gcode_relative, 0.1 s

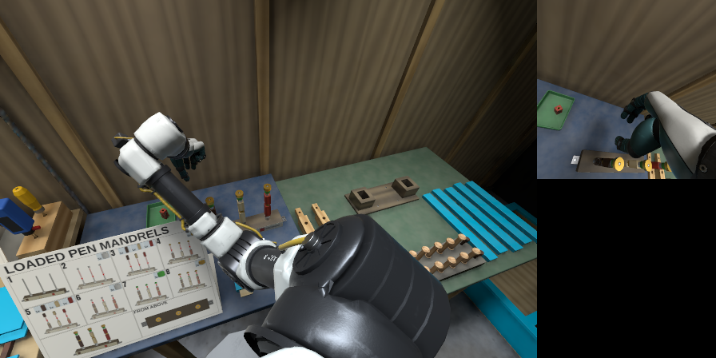R 499 -378 1079, 1 0 -100, 54 -84 0, 32, tips 15 23 124, 23 71 125, 6 70 125, -10 40 66, -21 39 59. Base. Head -58 45. Camera 36 -73 1552, 38 -60 -71, -85 -53 0

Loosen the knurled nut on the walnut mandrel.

G91 G1 X-6.1 Y-3.5 Z-1.4 A0.0 B0.0 C4.1 S32.1
